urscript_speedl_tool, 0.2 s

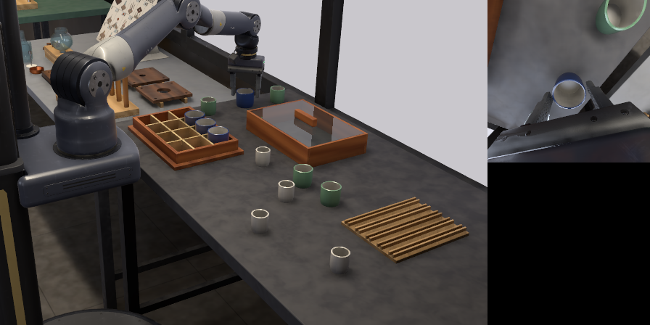R 24 744 2034, 0 100 1, -98 0 18, 68. Base. Camera 790, 1 44 90, 100 -3 0

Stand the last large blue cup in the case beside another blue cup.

speedl(in_tool([-0.002, -0.003, 0.002, 0.00, 0.00, 0.00]), a=5)
rq_move(143)
set_base([0.000, 0.000, 0.00])
